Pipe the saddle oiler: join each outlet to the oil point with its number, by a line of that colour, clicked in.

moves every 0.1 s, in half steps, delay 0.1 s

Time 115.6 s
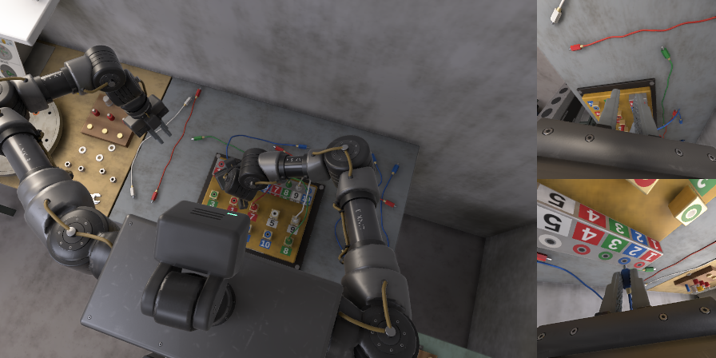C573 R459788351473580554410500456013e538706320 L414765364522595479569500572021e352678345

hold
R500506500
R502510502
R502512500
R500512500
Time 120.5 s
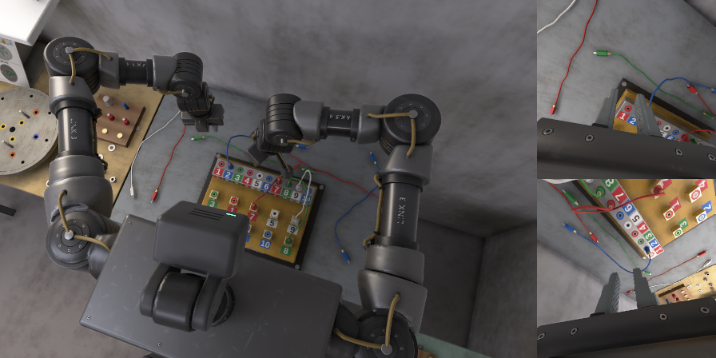C573 R491748345477595522433501426021e565669322 L448771374500600509600500491026e393676366

R607486480498468498500 L551512509518536496500
R603486481500468500500 L547512507516536496500
R603486481500468500500 L545512507515536494500
R602488479498470498500e590484442 L547514505515534492500
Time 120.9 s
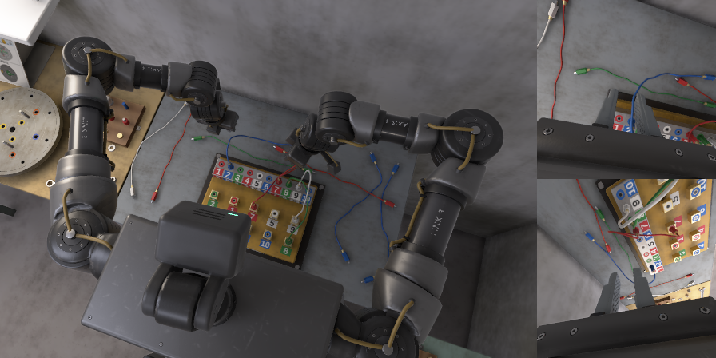C573 R512745342473595515452501412021e588668312 L459773376507598520594500466026e400679367

R602492475498472498500e584484437 L549514505515534492500e508522499
R599502469500474500500e579494433 L549512507515536492500e508528497
R596514461500476500500 L547514505515536490500e500528496
R592520458500478500500 L547512507515536488500e494518497
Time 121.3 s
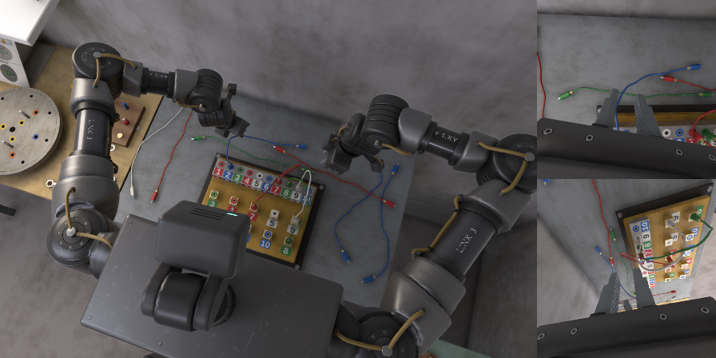C573 R533745336471595510469500405021e605666298 L469776377518595527582500443026e401684367

R591528452500480500500 L547514505513536489500e492520497
R589532448500482500500 L547512505513536489500
R589532448500482498500 L549512505513536487500
R589532450500482498500 L549514505511536487500
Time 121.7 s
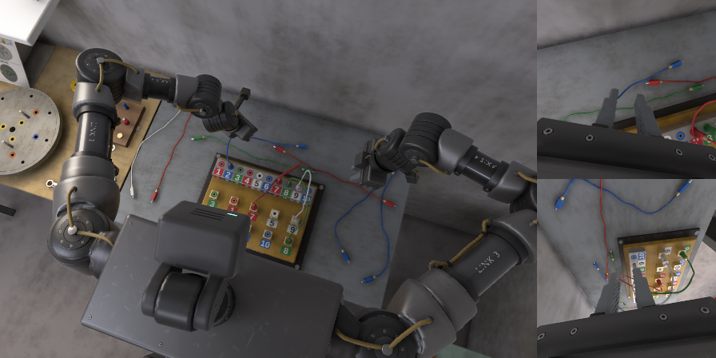C573 R552751325470595506482501402021e617670282 L479779378533590529565501424026e400688366

R589532450498482500500 L547514505510536485500
R589532450498482500500 L547514505508536485500
R589532450500482500500e532506428 L545512505508536485500
R589532448500482500500e527500431 L544514501506536483500
